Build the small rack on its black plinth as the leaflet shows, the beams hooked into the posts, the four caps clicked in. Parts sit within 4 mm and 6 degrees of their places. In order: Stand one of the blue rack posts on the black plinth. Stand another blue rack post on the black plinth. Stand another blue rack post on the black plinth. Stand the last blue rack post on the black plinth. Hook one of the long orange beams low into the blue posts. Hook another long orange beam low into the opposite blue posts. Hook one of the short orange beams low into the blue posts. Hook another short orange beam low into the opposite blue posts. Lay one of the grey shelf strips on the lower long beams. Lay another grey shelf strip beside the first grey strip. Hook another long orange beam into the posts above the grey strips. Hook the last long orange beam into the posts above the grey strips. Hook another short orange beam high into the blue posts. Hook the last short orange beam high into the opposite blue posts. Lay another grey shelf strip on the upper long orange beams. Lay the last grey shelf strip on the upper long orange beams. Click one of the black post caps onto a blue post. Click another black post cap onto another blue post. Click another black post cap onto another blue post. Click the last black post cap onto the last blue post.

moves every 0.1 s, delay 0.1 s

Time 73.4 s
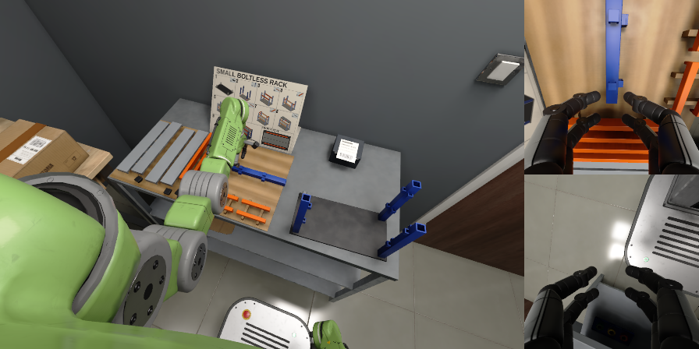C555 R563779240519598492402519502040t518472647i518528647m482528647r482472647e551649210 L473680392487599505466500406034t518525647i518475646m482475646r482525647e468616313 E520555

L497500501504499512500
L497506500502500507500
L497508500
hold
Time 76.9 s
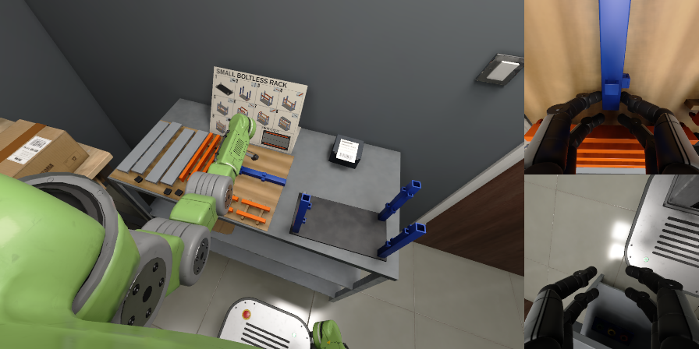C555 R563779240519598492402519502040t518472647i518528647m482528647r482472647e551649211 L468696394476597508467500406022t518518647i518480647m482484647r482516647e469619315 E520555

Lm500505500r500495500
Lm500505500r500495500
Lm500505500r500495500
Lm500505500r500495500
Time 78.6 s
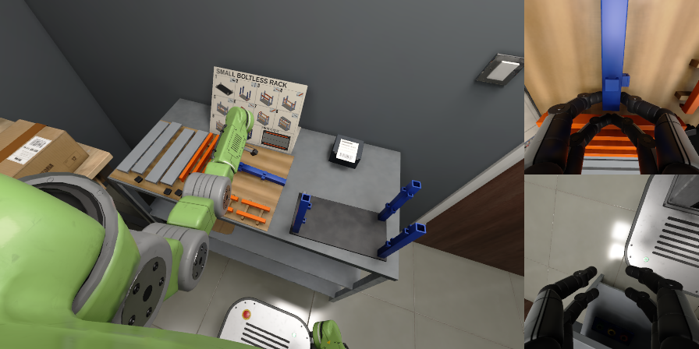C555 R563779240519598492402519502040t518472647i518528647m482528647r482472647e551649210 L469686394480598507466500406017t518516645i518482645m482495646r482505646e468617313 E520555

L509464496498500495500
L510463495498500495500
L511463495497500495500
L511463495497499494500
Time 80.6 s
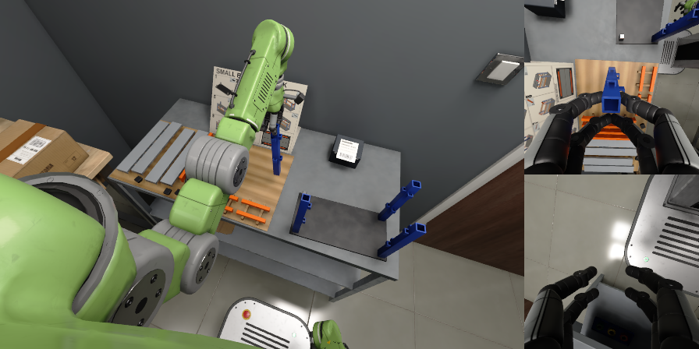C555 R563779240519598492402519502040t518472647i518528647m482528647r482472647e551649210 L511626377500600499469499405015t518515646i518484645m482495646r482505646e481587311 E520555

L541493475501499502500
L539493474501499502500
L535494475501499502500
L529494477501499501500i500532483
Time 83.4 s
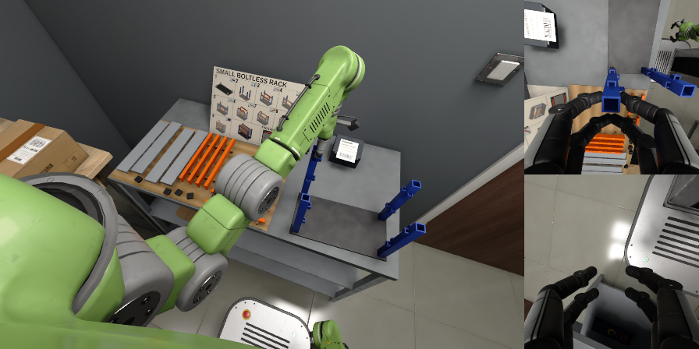C555 R563779240519598492402519502040t518472647i518528647m482528647r482472647e551649210 L537630360495600502472500404017t518516646i518482646m482495646r482505646e494590301 E520555

hold
L499500498
L499502497501501499500
L500503497
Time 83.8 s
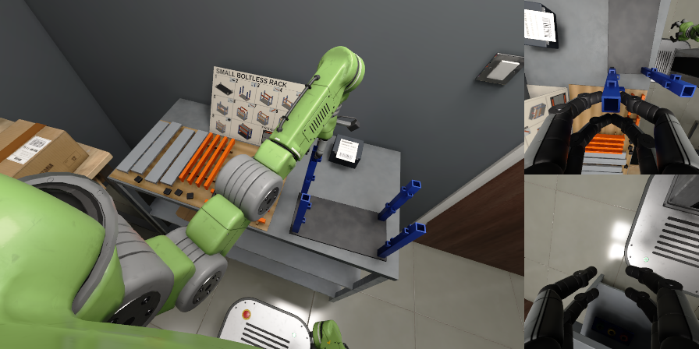C555 R563779240519598492402519502040t518472647i518528647m482528647r482472647e551649210 L537631359495600502471501404017t518516646i518482646m482495646r482505646e494591301 E520555

L499503498
L499504498
L499504499
L499505499
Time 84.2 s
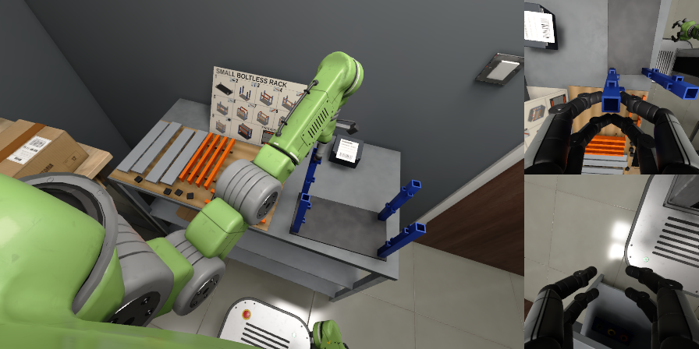C555 R563779240519598492402519502040t518472647i518528647m482528647r482472647e551649210 L538633359495600502471501404017t518516646i518482646m482495646r482505646e493593300 E520555

L499505499
L499505499
L499504499
L499502499
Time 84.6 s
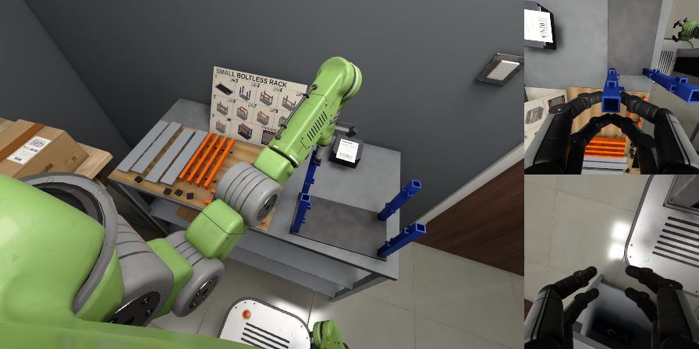C555 R563779240519598492402519502040t518472647i518528647m482528647r482472647e551649210 L538635359495600502471501404017t518516646i518482646m482495646r482505646e493595300 E520555

hold
hold
L499505499
L499511499
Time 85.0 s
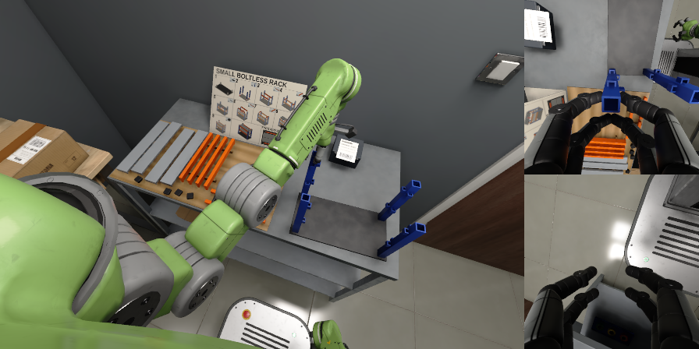C555 R563779240519598492402519502040t518472647i518528647m482528647r482472647e551649210 L538637359495600502471501404017t518516646i518482646m482495646r482505646e493596300 E520555

L499514498
L499512499
L499510499
L499508499
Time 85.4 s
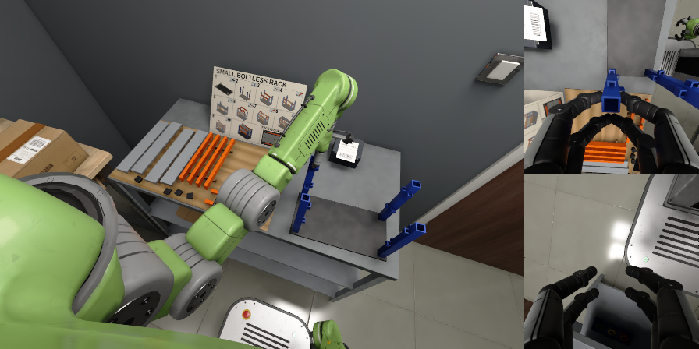C555 R563779240519598492402519502040t518472647i518528647m482528647r482472647e551649210 L538642359495600502471501404017t518516646i518482646m482495646r482505646e493600300 E520555

hold
hold
L499502499t500483493i500526488m500526485r500474485
Lt500494498i500510497m500509496r500490496
Lt500501500i500500501m500499500r500501500
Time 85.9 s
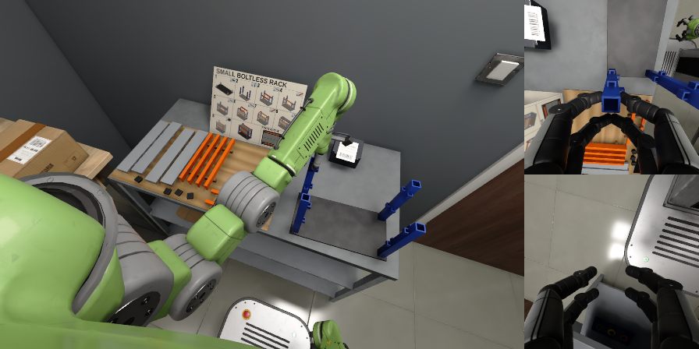C555 R563779240519598492402519502040t518472647i518528647m482528647r482472647e551649211 L538643359496600503471501404019t518517646i518482646m482494646r482505647e493601300 E520555

Lt500501500i500499500m500499500
Lt500502500i500498500m500499500r500502500
Li500498499m500499499r500502499
L499499499t500506500i500495500m500494500r500506500
Lt500510500i500491500m500484500r500516500
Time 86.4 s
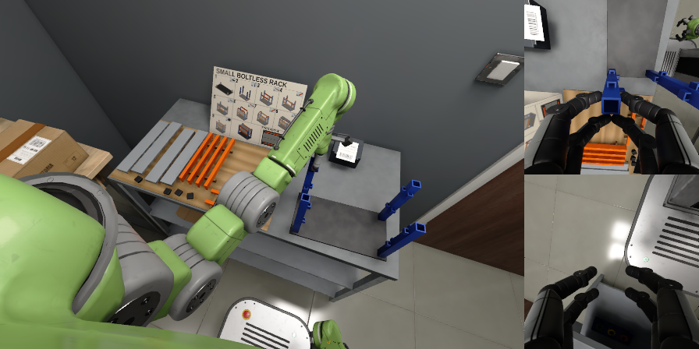C555 R563779240519598492402519502040t518472647i518528647m482528647r482472647e551649210 L538644359496600502471501404024t518519646i518479646m482492646r482508646e493601300 E520555

Lt500508500i500493500m500484500r500516500
Lt500503500i500497500m500487500
L499498499t500498500i500501500r500506500
L499492499i500503500
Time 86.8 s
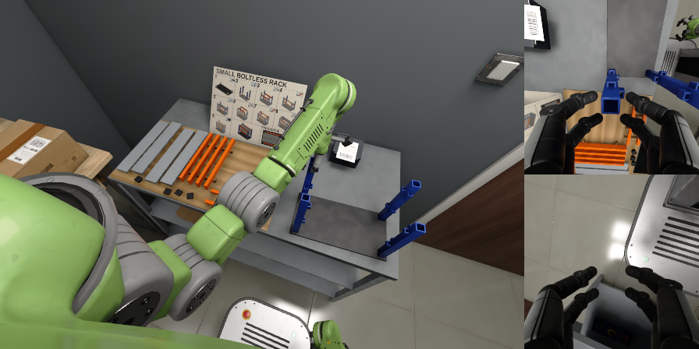C555 R563779240519598492402519502040t518472647i518528647m482528647r482472647e551649210 L538644359495600502471501404039t518527646i518472646m482477646r482523646e493601300 E520555

L499485499
L499476500
L496472502500502500500t500498500i500502500m500502500r500498500
L487481510500507500500t500496500i500504500m500504500r500495500
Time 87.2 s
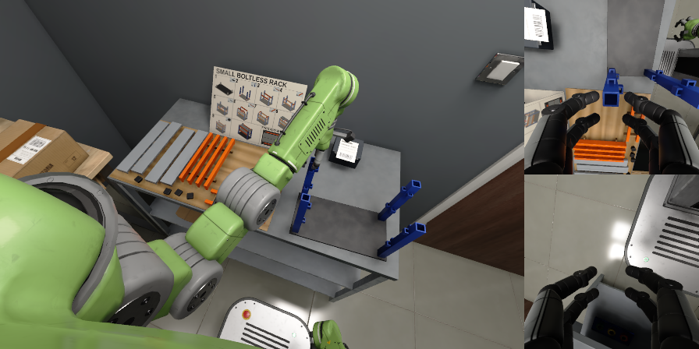C555 R563779240519598492402519502040t518472647i518528647m482528647r482472647e551649210 L537636359496600503470501405034t518525646i518475646m482475646r482524646e493595301 E520555

L476495520499512500500t500496500
L466507529498517500500t500496500i500504500m500504500r500495500e485496514
L458514534498521500500t500500501i500501500m500501500r500499500e482499515
L453518534499522500500t500494498i500509497m500510497r500491497e480502515
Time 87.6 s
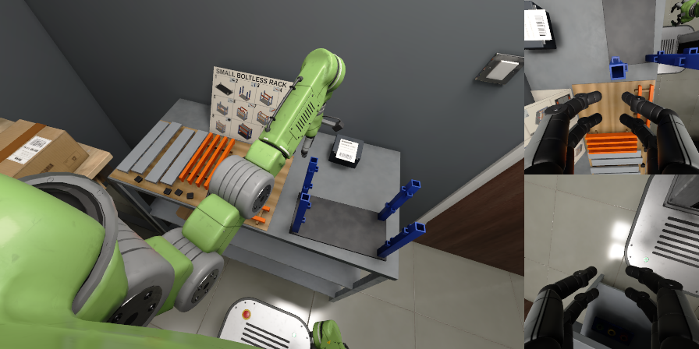C555 R562779240519598492402519502040t518472647i518528647m482528647r482472647e551649211 L526636369496600501451499413025t518520646i518479646m482479646r482519646e487593306 E520555

L451518532499523500500t500498500i500501500m500502500r500499500
L450517529499523499500t500495498i500506498m500506498r500494498
L448518527500522499500t500491497i500513496m500512496r500487495
L446518524500522500500t500501501i500499501m500498501r500503501
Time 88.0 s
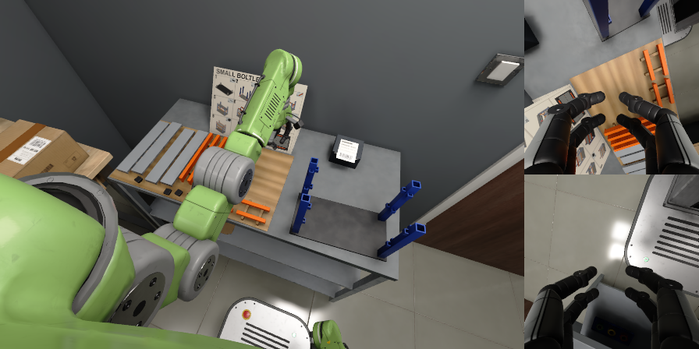C555 R563779240519598492402519502040t518472647i518528647m482528647r482472647e551649211 L505644383497600500424498435017t518516645i518484645m482484645r482515645e478595313 E520555

L446517522500522500500
L445517520500522500500
L444517517500522500500
L443517514500522499500e475508510
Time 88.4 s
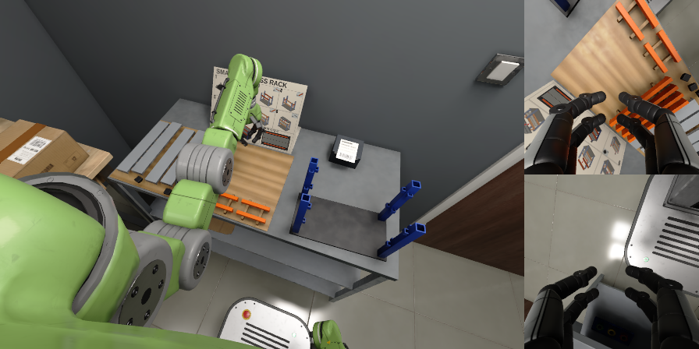C555 R563779240519598492402519502040t518472647i518528647m482528647r482472647e551649211 L481652393498600500407498464019t518518647i518483646m482483646r482518646e467596318 E520555

L442517511500522499500e474509509
L442516508500522500500e474505508
Re500498503 L442515506501522500500e474506507
L443516504501521500500e474507505
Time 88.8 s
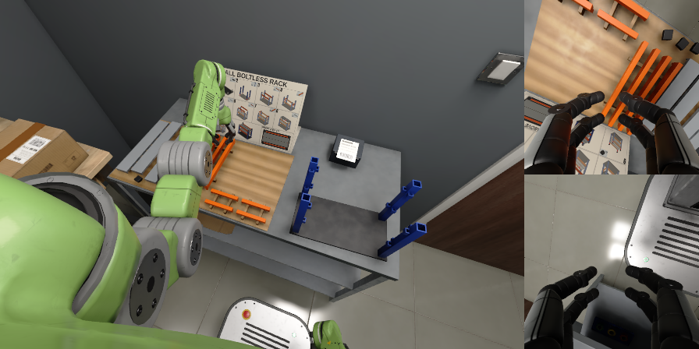C555 R563778240519598492402519502040t518472647i518528647m482528647r482472647e551648210 L456659398500600499400500497020t518518647i518482646m482482646r482518646e456598321 E520555

L445516501501520500500e475504504
L451514499501518500500e477501503
L458512498501515500500e480500503
Re500499503 L470514497500511500500e486507502
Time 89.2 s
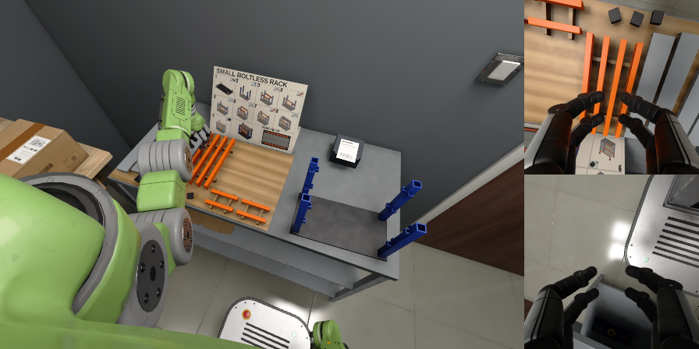C555 R563778239519598492402519502040t518472647i518528647m482528647r482472647e551649209 L433666399501600500403501525020t518518647i518482646m482482646r482518646e445599323 E520555

L482516497501507501500e491512501
L492515498501503501500e497509500
L498512498e499506500
L501505499e500503500
